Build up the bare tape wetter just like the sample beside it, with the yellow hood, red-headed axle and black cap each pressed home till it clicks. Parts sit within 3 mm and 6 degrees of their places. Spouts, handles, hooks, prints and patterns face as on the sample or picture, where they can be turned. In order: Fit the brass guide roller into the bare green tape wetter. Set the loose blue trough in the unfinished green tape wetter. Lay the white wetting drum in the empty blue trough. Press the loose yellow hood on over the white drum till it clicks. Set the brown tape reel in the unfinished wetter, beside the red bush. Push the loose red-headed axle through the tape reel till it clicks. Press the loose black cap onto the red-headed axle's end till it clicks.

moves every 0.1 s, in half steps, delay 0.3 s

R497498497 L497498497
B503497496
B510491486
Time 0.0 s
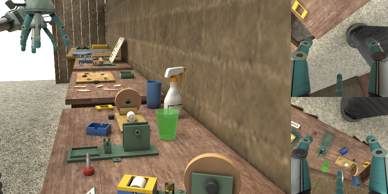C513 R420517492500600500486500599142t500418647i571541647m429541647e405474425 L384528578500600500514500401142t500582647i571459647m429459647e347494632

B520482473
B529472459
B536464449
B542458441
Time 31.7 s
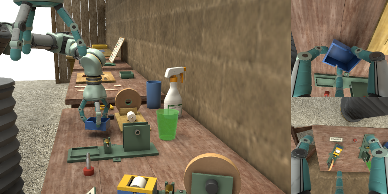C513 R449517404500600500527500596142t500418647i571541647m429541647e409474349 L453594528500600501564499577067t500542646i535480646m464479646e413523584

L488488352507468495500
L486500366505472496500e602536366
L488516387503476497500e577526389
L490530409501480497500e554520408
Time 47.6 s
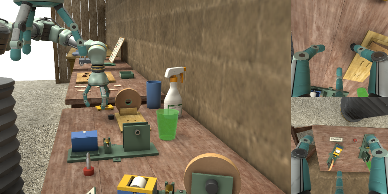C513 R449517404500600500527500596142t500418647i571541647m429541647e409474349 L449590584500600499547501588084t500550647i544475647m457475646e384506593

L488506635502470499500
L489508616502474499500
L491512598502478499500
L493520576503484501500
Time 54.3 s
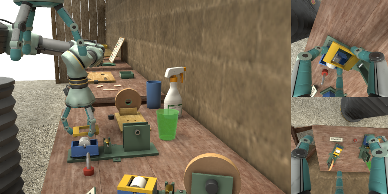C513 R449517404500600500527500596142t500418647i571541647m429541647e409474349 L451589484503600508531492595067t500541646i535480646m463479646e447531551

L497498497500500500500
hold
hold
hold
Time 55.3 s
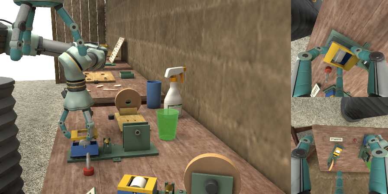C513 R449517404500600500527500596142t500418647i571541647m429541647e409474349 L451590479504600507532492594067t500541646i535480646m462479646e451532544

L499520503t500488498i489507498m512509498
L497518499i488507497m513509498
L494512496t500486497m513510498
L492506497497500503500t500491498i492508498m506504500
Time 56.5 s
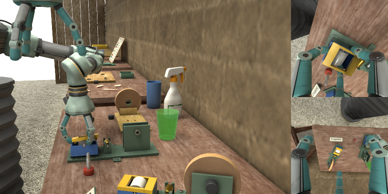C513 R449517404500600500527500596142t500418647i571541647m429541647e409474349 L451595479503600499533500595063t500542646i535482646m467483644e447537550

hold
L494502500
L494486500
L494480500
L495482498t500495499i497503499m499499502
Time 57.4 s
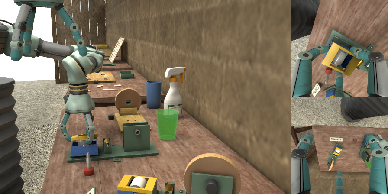C513 R449517404500600500527500596142t500418647i571541647m429541647e409474349 L450593479502600500533500595064t500540646i535482646m465480646e447536549

Li498501500m500501500
Lt500498500i499501500m499500500
L499500498517498506500t500499500
L500508496549498515500i499501500
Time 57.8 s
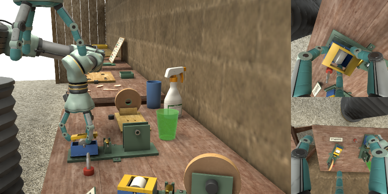C513 R449517404500600500527500596142t500418647i571541647m429541647e409474349 L450592479502600500533500595064t500540647i535481647m465480647e447535549

L502512495560496517500
L499516498548498513500i499500500m499500501
L498520501526498507500m498497502
L495524508
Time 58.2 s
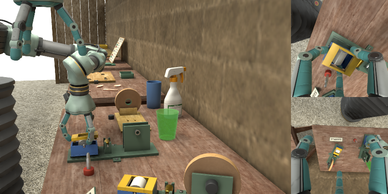C513 R449517404500600500527500596142t500418647i571541647m429541647e409474349 L451593479497599513532488594064t500540647i535480647m466481646e451534544

L491526510
L488524507
L487526505503500507500m494494504
L490526506499500509500
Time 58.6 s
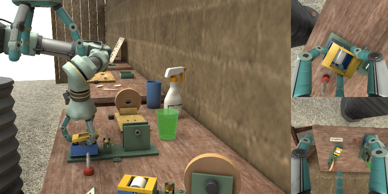C513 R449517403500600500527500596142t500418647i571541647m429541647e409474349 L451593478495596527532476592060t500540647i535480647m470485642e457531533

L491528510495500510500
L492530514494500511500
L491530516496500512500
hold
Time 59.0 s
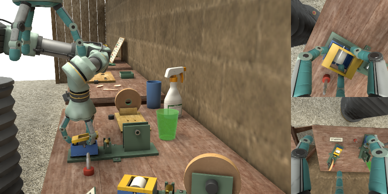C513 R449517403500600500527500596142t500418647i571541647m429541647e409474349 L451594478495597525532478592058t500540647i534480647m470489641e456532533

hold
hold
L488512513505500509500
L488498513
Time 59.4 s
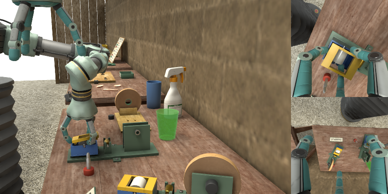C513 R449517403500600500527500596142t500418647i571541647m429541647e409474349 L452594478493598520532484593058t500539647i534480647m471488640e455533537

L489496511
hold
hold
Lt500501500i501500500
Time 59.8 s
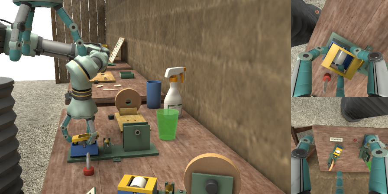C513 R449517403500600500527500596142t500418647i571541647m429541647e409474349 L451593479492598520533484593060t500539647i534480647m468486642e454533537

Lm497493504
hold
Lm496491504
L498498501500500500500m496490504
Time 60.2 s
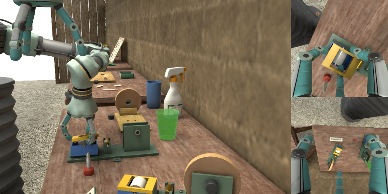C513 R449517404500600500527500596142t500418647i571541647m429541647e409474349 L451593479491597521533483593061t500539647i535480647m467485644e455532537

Lm495489504
Lm495489503
Li499500500m494490502
Lm494490502
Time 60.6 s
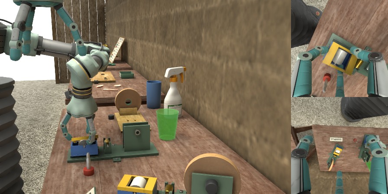C513 R449517404500600500527500596142t500418647i571541647m429541647e409474349 L451592479492597521532483593062t500540647i535480647m467483646e455532537

hold
Lm494491501
Lm494491501
hold
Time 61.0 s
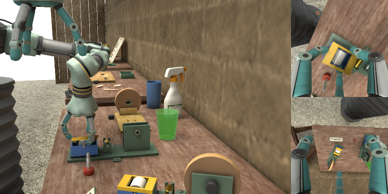C513 R449517404500600500527500596142t500418647i571541647m429541647e409474349 L451592479492598520532483593064t500540647i535479647m466480647e455532537

Li499501499m494491501
Lm494492501
hold
hold
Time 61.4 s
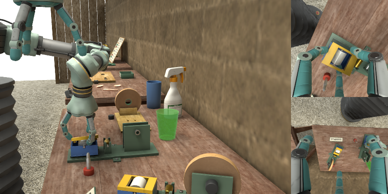C513 R449517404500600500527500596142t500418647i571541647m429541647e409474349 L451592479492598520532483593064t500540647i535479647m466479647e455532537

L496500500t500504500i502500500m491491500
L497496499t500512500i510495500m482486499
L497492497i511494500m480486498
L498490494t500508500i508495500m482488498
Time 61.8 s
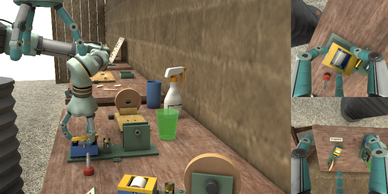C513 R449517404500600500527500596142t500418647i571541647m429541647e409474349 L451592479492598520532483593066t500540647i535479646m465478647e455532537

L499488492500500500500m491496499
L498488490496500500500m504506501
L497488493490500495500m509509501
L495488493483500494500
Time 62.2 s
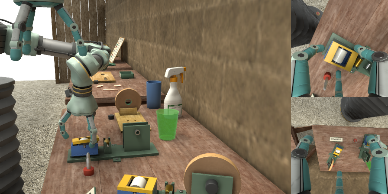C513 R449517404500600500527500596142t500418647i571541647m429541647e409474349 L451590478491597521533483593096t500552647i545474646m445465645e455531536

L495488498475500490500
L494490500470500490500
L493492503468500489500
L493494505470500488500
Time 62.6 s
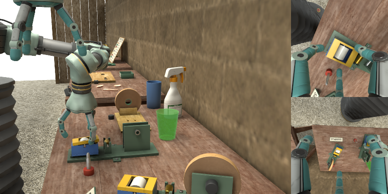C513 R449517404500600500527500596142t500418647i571541647m429541647e409474349 L451589477494599513532490594089t500552647i545474646m454473646e454532539

Lm501501500
L496496501488500496500
hold
hold
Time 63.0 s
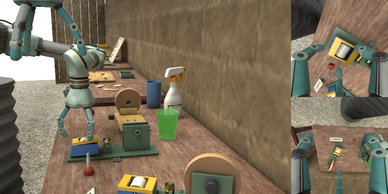C513 R449517404500600500527500596142t500418647i571541647m429541647e409474349 L451588477500600496532504595089t500552647i545474646m454473646e448535549

L497498499
hold
hold
hold
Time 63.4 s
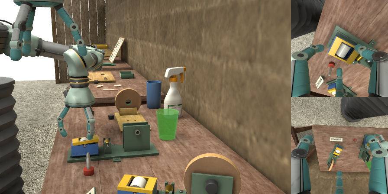C513 R449517404500600500527500596142t500418647i571541647m429541647e409474349 L451588477500600494532506595088t500552647i545474646m455474646e447535550

L496500501
hold
hold
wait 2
L494498500504498500500
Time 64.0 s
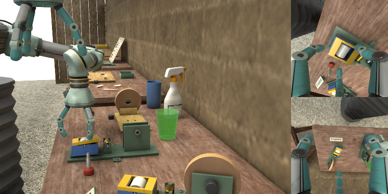C513 R449517404500600500527500596142t500418647i571541647m429541647e409474349 L450588477500600494532506595088t500552647i545474646m455474646e447536551

L489502500508498499500
L487512501511498500500
L486524501511500500500
L490538502
L494546500504500500500
L496546500
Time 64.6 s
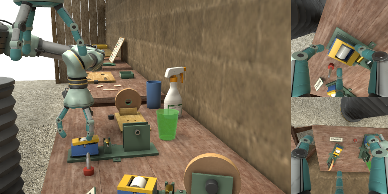C513 R449517404500600500527500596142t500418647i571541647m429541647e409474349 L449590478500600498531502595088t500552647i545474646m455474646e448536548

L497538499
L497528503
L498516505
L495508508
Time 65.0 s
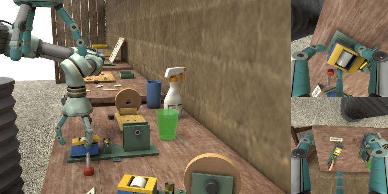C513 R449517404500600500527500596142t500418647i571541647m429541647e409474349 L449596478500600500531500595088t500552647i545474646m455474646e447539548

L495502510
L494500513
L494498513
L496498512
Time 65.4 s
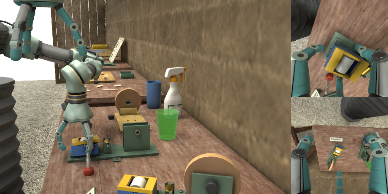C513 R449517404500600500527500596142t500418647i571541647m429541647e409474349 L448601479500600500531500595088t500552647i545474646m455474646e446541549

L495498510
hold
hold
L499496496
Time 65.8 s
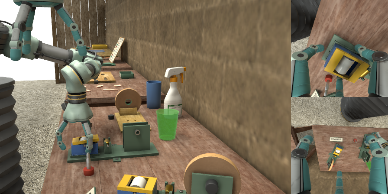C513 R449517404500600500527500596142t500418647i571541647m429541647e409474349 L448601481500600500531500595088t500552647i545474646m455474646e445541551

L500492494
L506484493500498496500
L511474496503498490500m502502501
L514470497504498488500m501501501
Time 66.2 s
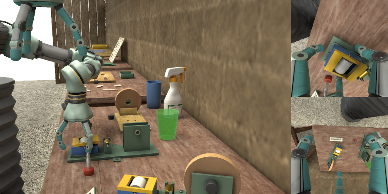C513 R449517404500600500527500596142t500418647i571541647m429541647e409474349 L448601481500600500531500595089t500552647i545474646m454473646e445541551

L512472498504498488500
L507480497501498491500
L504488499
hold
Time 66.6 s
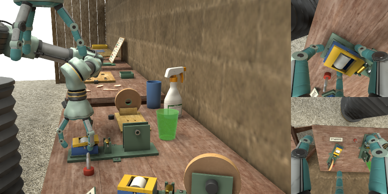C513 R449517404500600500527500596142t500418647i571541647m429541647e409474349 L450597481505600502530497595088t500552647i545474646m455474647e446539550

hold
hold
L499498498501500502500t500496500i496502501m503502500
L499498496500500506500t500488500i490506501m510505500
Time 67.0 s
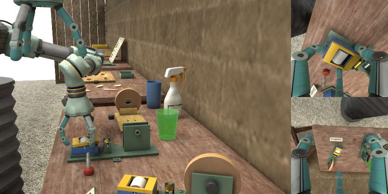C513 R449517404500600500527500596142t500418647i571541647m429541647e409474349 L451596481508600502529496596088t500552647i545474646m455474647e447538550

Lt500496500i497502500m502501499
L499496496t500493499i490506498m510506498
Lt500484496i479512494m521512494
Lt500473492i467519487m533519487
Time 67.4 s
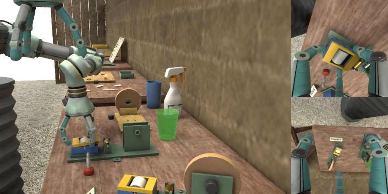C513 R449517404500600500527500596142t500418647i571541647m429541647e409474349 L451596480505600502529497596074t500544647i539477647m461477647e447538549

hold
Lt500479494i475514491m527516490
Lt500483496i479512493m522514493
L497496499505502502500t500486497i482510495m519512495
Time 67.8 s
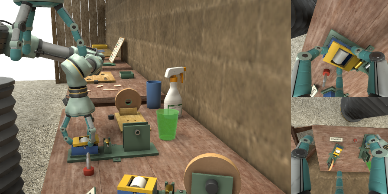C513 R449517404500600500527500596142t500418647i571541647m429541647e409474349 L451595480505600502530497595065t500541646i534480646m465479646e447538549

L496494495513504506500t500487498i484509496m517511496
L493494492516504507500t500489498i486508497m515510496
L492494490i487508497m515510496
L493498492501500504500t500490498i488507497m514509496
L494502496493500505500
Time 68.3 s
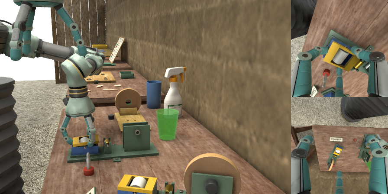C513 R449517404500600500527500596142t500418647i571541647m429541647e409474349 L451595480504600504530495595066t500541646i534480646m464479646e448537548

L496504501489500504500i488506497m513509497
L500506504487500505500t500490498
L500504504491500504500
L501502502
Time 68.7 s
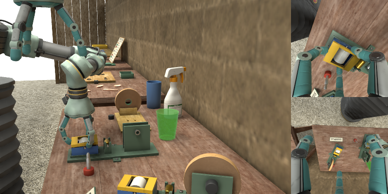C513 R449517404500600500527500596142t500418647i571541647m429541647e409474349 L450596479500600506531494595067t500542646i535480646m464479646e449538546

hold
hold
hold
hold
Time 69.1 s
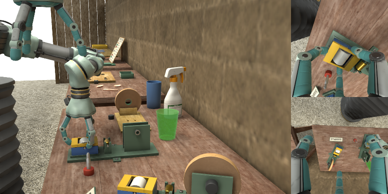C513 R449517404500600500527500596142t500418647i571541647m429541647e409474349 L450596479498600501532499595067t500542646i535480646m464479646e447539548

Lt500493499i492505498m510506498
Lt500498500i497501500m503502500
L497498499t500501500i501500500m499500500
L497496499t500502500i502499500m498499500
L498486501499500498500t500503500i503498500m497499500
L499478503498500494500t500504500i503498500m497499500
L499478503
Lt500501500i502499500
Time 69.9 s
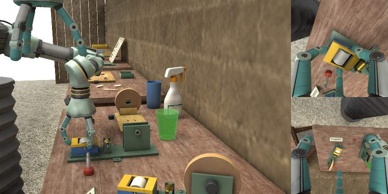C513 R449517404500600500527500596142t500418647i571541647m429541647e409474349 L450596479498600501532499595071t500544646i537479646m462478646e447538548

Li502499500m499499500
hold
L497496499
hold
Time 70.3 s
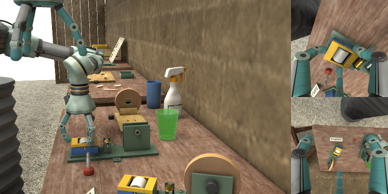C513 R449517404500600500527500596142t500418647i571541647m429541647e409474349 L451594480501600500532500595077t500547646i539477646m459477646e447537549

Lt500501500
hold
L497496499
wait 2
L499496498t500492500i493504500m507504500
Lt500497500i497502500m504502500
Lt500489498i486508497m515508497
Lt500495500i496502500m504502500
